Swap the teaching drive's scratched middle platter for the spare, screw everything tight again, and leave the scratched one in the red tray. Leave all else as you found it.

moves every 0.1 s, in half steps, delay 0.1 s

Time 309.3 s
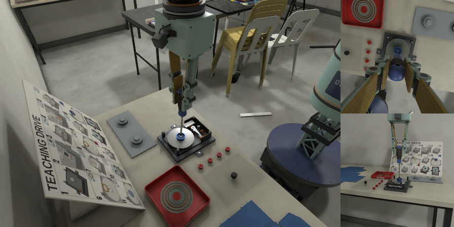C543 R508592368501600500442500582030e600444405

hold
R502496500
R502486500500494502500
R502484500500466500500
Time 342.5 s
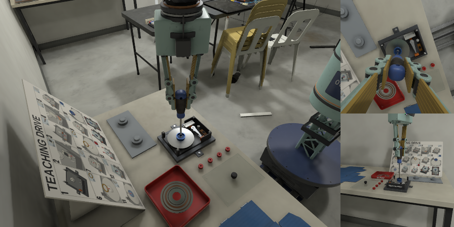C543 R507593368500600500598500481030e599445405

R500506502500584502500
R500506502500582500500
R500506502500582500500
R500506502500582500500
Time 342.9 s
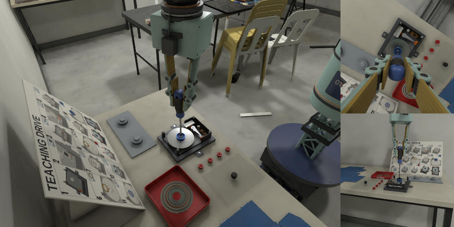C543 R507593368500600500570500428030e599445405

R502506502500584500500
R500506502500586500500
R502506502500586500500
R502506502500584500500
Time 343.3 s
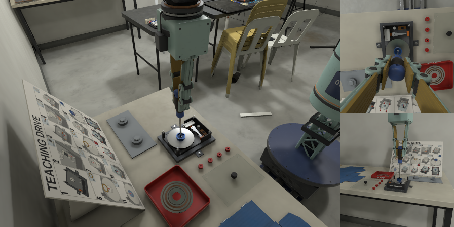C543 R507593369500600500515500401030e599444405

R502506502500584500500
R502506500500582500500
R502506500500582500500
R502506500500582500500
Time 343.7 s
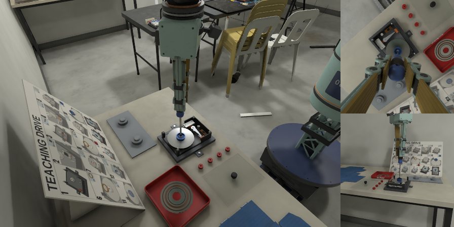C543 R507593369500600500464500407030e599444405

R502506500498566500500
R500506502498534500500
hold
R500506500
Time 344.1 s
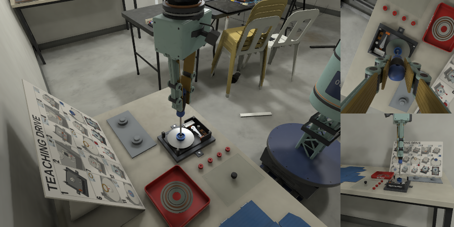C543 R507593369500600500438500421030e599444405

hold
R502506500500520500500
R502506500500552500500
R502506500500574500500
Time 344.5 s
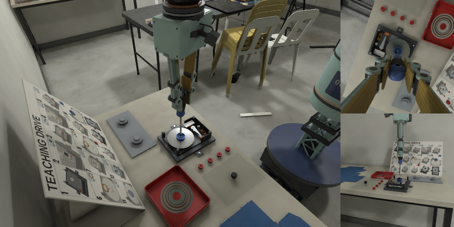C543 R508593369500600500426500433030e599444405

R502506498500584500500
R500506498498586500500
R502506500498582500500
R500506500498554500500
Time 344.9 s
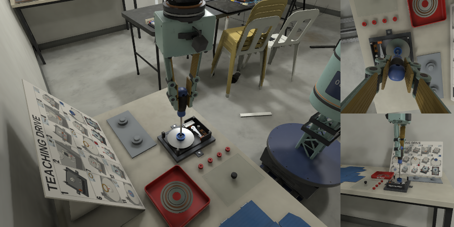C543 R508593369500600500401500484030e600444405

R500506500500524500500
hold
hold
R502506500498532500500
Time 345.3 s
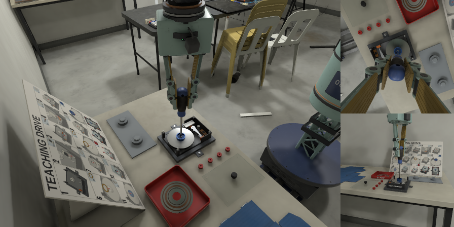C543 R508593369500600500400500495030e599444405

R502506500498560500500
R502506498500572500500
R500506498500568500500
R500506498500546500500
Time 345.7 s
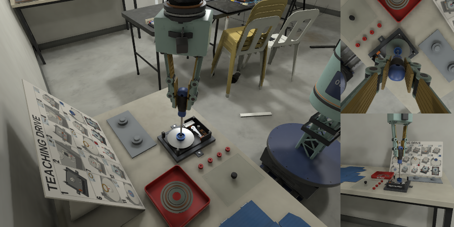C543 R508593368500600501408500539030e600444404

hold
hold
hold
R500482502498502500500
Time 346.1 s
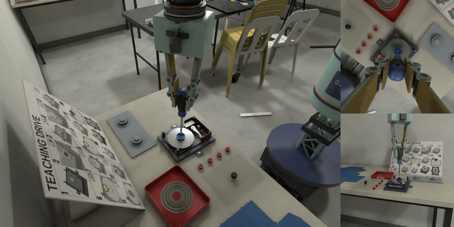C543 R508593368500600501409499541030e600444405

R496458506498494500500
R476436526500474500500
R452442549500450500500
R435476567500436498500
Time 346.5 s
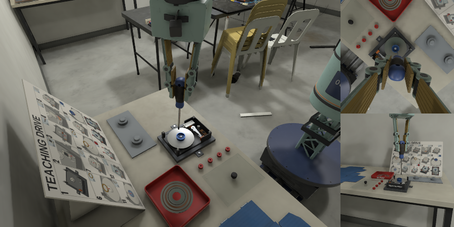C543 R503583373499600500403499523030e601441409

R430494573500430498500
R429502573500428502500
R431504571502428502500
R435500567502428502500
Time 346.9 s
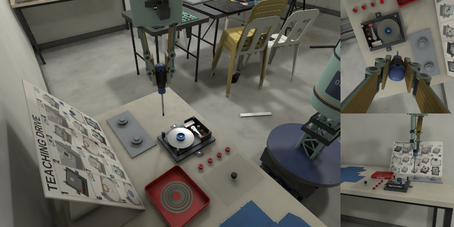C543 R489582388501600499404501471030e591449417

R435500565502430504500
R435502567502428504500
R435502567500428502500
R433504567500426502500
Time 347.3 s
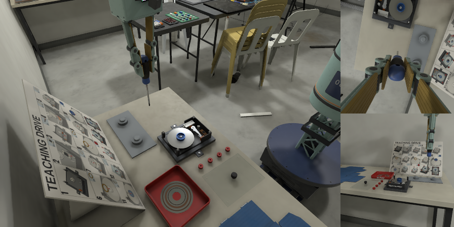C543 R475582403501600500433500426030e583457425

R431510567500426502500
R431520567502428504500
R439544560502430504500
R454568547502436504500
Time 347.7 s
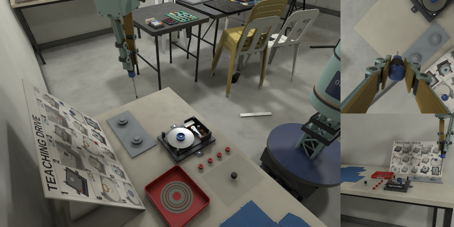C543 R460589418501600499486500401030e573472432

R472576526502450504500
R487564511502466502500
R496542502502482504500
R500528498500494502505
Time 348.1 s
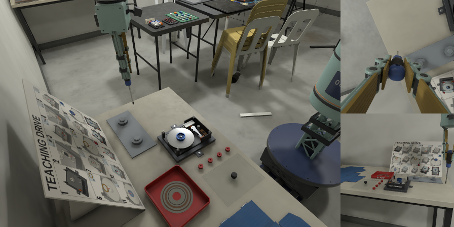C543 R457601420500600500508500400030e568480434

R502512498
R502504500500500500500
R512506501
R526506502
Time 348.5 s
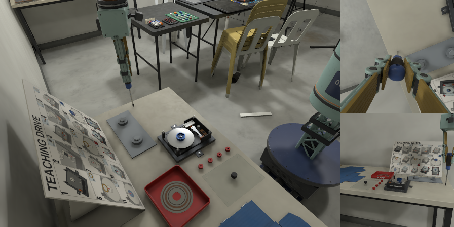C543 R457601420499600500509500400031e569479434

R542508503
R548512503
R554516504
R556522504
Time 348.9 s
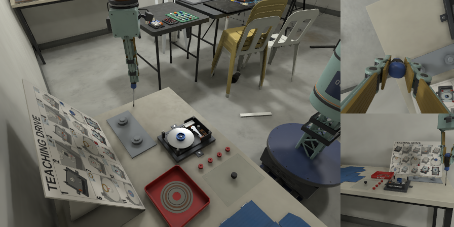C543 R467602421498600500509500400031e575468434

R560528504
R560532504
R560538506
R556540506
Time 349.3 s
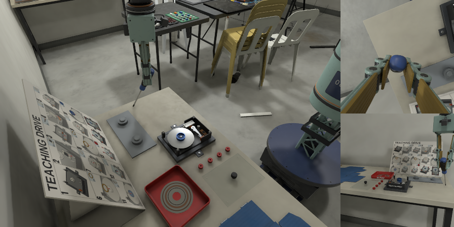C543 R481609422498600500508500400031e579460434

R554544504
R550548504
R544550503
R536554503
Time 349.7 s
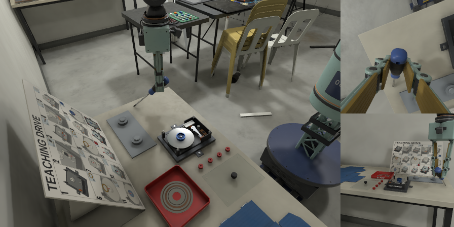C543 R490619423499600500508500400031e581459434

R530554502
R524552502
R518550501
R514548501
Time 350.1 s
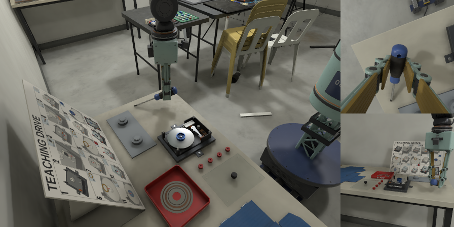C543 R495630423499600500508500400031e578462434

R510544501
R506536500
R502522500
R500510500500500498525
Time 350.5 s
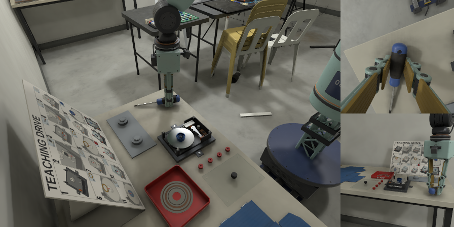C543 R496637423499600500508500400031e576466433

hold
hold
hold
hold
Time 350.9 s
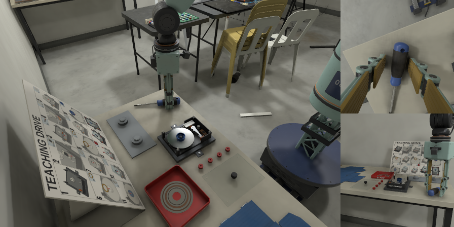C543 R496637423500600500508500400056e576466433

hold
R500476500
R502450498
R507422488
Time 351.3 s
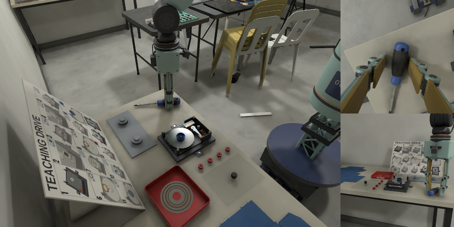C543 R497630423500600500508500400056e578463434

R514420473500500500478
R530438446
R544468421
R551492405
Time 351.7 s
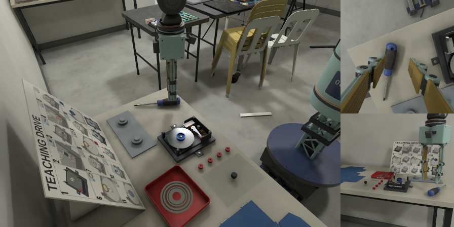C543 R503619410499600500508500400041e586452428

R555498404
R553500404
R553500406
R553500406
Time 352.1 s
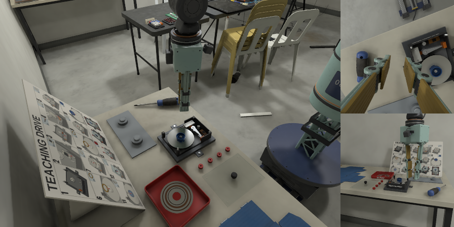C543 R513619392499600501508501400034e592449415

R553500406
R553500404
R553500406
R553500406
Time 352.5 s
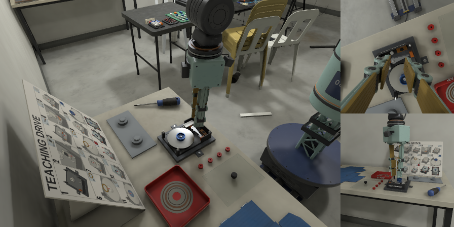C543 R525619372499600501508501400034e598447402

R553500406
R553500406
R553500406
R553500406
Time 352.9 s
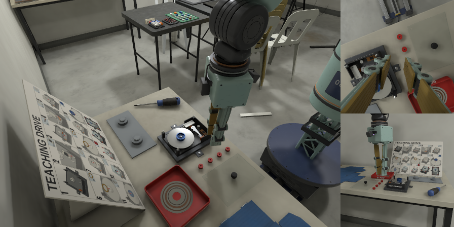C543 R536619352499600501508501400034e605446389

R551504407
R544516419
R537530435
R523538462
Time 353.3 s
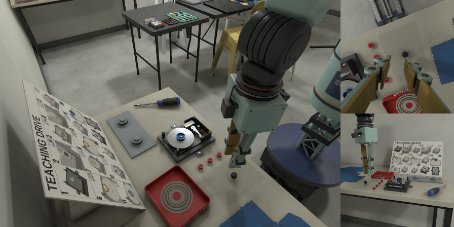C543 R546622335499600501508501400034e610449378

R509540485
R498524498
R498508500
hold
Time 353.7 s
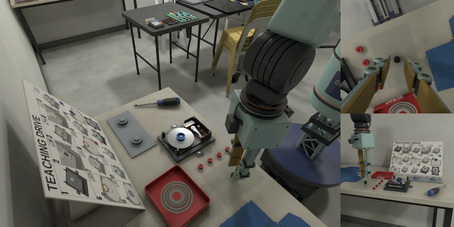C543 R547628333500600500508500400034e608452376

hold
R502522502
R502540502
R500544502
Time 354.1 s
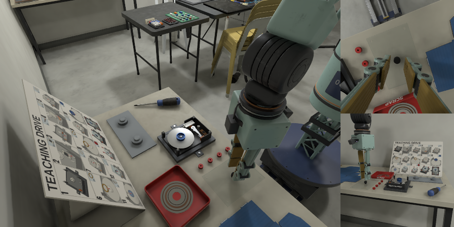C543 R547633333500600500508500400034e606454375

R500526500
R502512500
hold
hold
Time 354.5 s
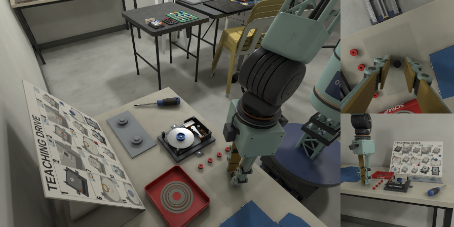C543 R547636333500600500508500400034e605457374

hold
R500500500500498500475
hold
R500500500500500500500
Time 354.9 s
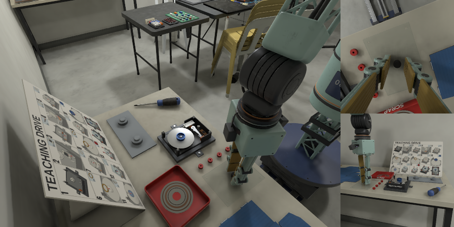C543 R547636333500600500509500400031e605457374

hold
hold
hold
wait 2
R500476500
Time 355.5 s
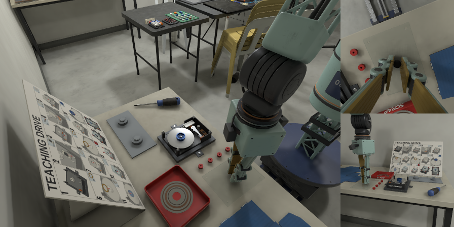C543 R547636333500600500509500400017e605457374

R498450502
R487426515
R472424530
R452444553
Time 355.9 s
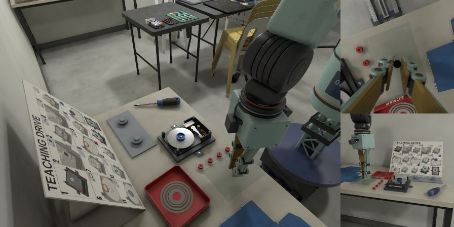C543 R545625335499600500509500400017e609449379

R437470572
R428494581
R426498583
R426500581
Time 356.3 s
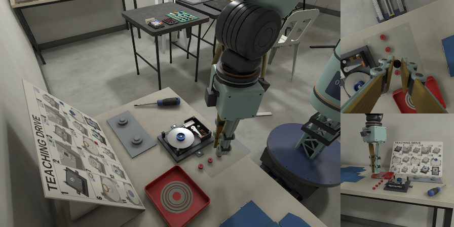C543 R532619350501600499509499400017e601449391

R428502581
R432500575
R441500568
R456506547
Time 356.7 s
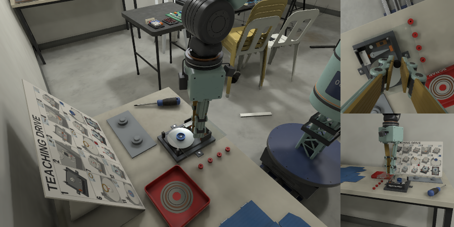C543 R517619366501600499509499400017e594452401

R474512528
R489510511
R498502504
hold
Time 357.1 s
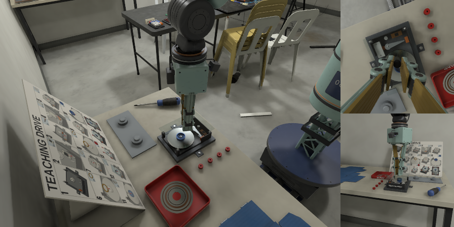C543 R512621372500600500509500400017e592454403

hold
R500506498
R500514498
R500518500
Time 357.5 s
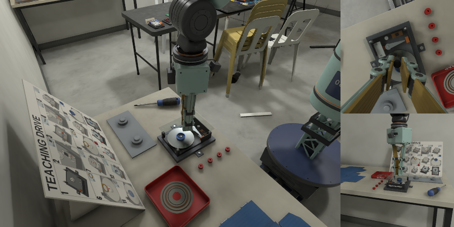C543 R513621372500600500509500400017e591455402

R500514500
R500512500
R500512500
hold
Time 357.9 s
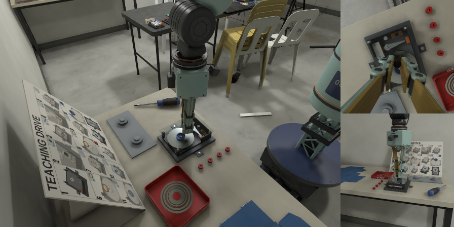C543 R512625372500600500509500400017e590457402

hold
hold
hold
R500500500500498500515
hold
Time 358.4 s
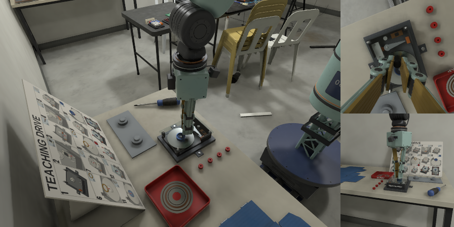C543 R512625372500600500509500400017e590457402

R500500500500500500500
hold
hold
hold
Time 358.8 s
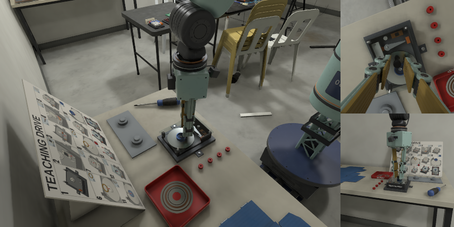C543 R512625372500600500509500400032e590457402

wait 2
R502478500500498500500
R502456496500492500496
R507456480500466500500
R511478461500438500500
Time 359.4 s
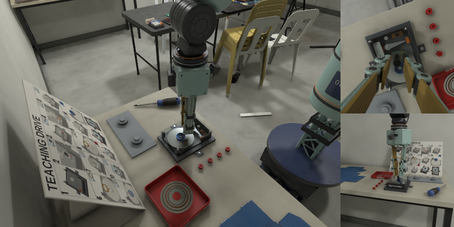C543 R513619371500600500515500401032e593453402

R516496451502424500500
R517498453502422500500
R515500457500422500500
R515502459498422498500
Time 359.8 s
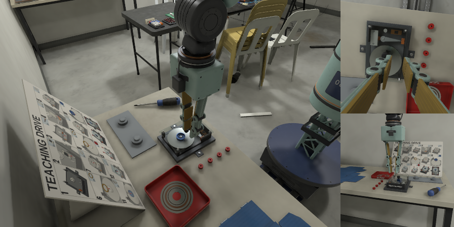C543 R516618360499600501570501429028e596453396

R515502459500422498500
R513502459500424500500
R513502457498424500500
R513506459498422500500
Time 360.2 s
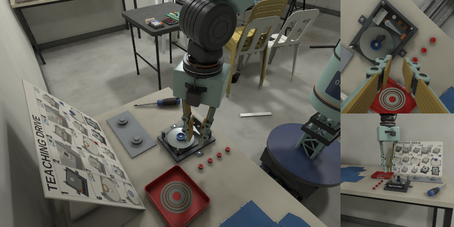C543 R519618353500600501596500471028e597454391

R513514463500422500500
R513522465500424500500
R510534471498424500500
R507544480498426500500
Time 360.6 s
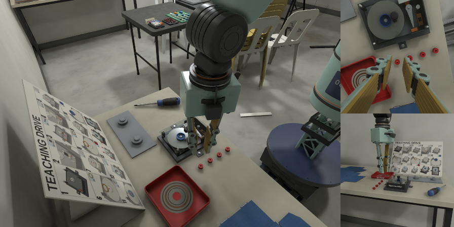C543 R522621345500600501596500528028e597457385

R505546488498442500500
R502540494498462500500
R500522498500482500500
R500508500
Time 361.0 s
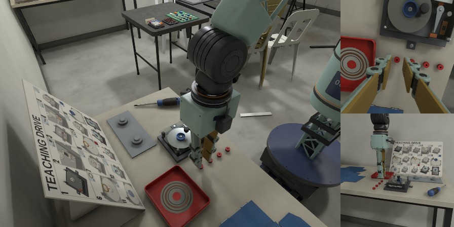C543 R523630343500600500579500562028e595462383

hold
hold
R500516500
R500530500
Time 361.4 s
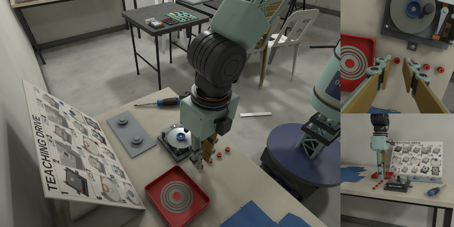C543 R523631342500600500578500562028e595463383

R500532500
R500520500
R500510500
hold
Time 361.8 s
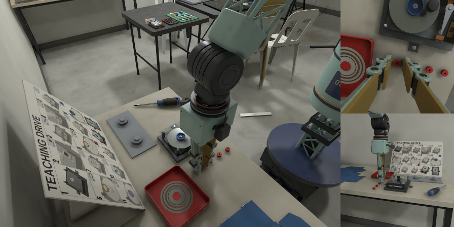C543 R523636342500600501578499562028e593466382

hold
R500498500498500500480
hold
R500500500
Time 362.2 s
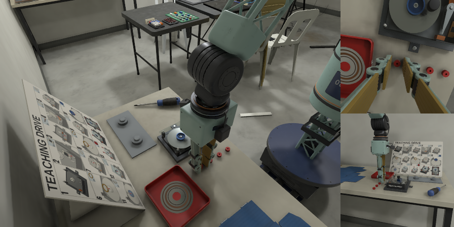C543 R523637342500600500578500562028e593466382

hold
hold
hold
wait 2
R500474500500484500500
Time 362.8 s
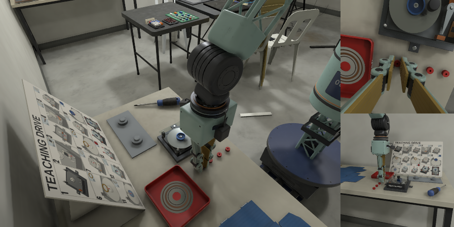C543 R523637342500600500578500562015e593466382

R496448502500466500500
R489430507502446500500
R479436511502432500500
R466448520500426498500
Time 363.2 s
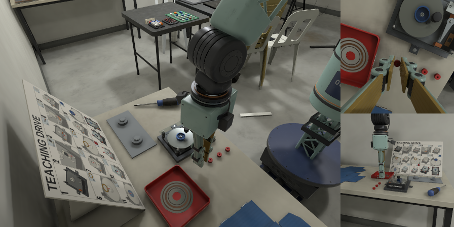C543 R520624344499600500551500586015e596459385

R454464527500424498500
R442482532500424500500
R437496534500426502500
R446508532500440502500
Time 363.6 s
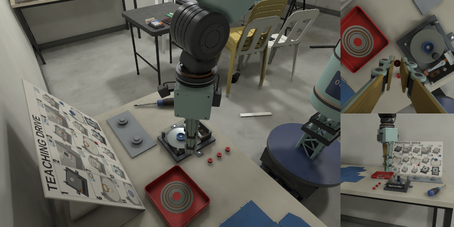C543 R509619350500600500497500600015e592461391

R464520521500460502500
R483520509500478502500
R494510504
hold
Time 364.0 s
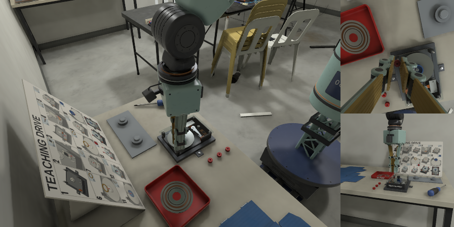C543 R504622353501600500477500597015e588465392

hold
hold
R500506500
R500512500
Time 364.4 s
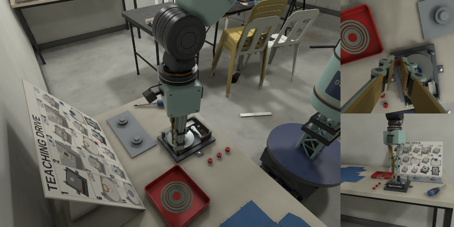C543 R504622353500600500477500597015e588465392

R498514500
R498512500
R500508500
hold
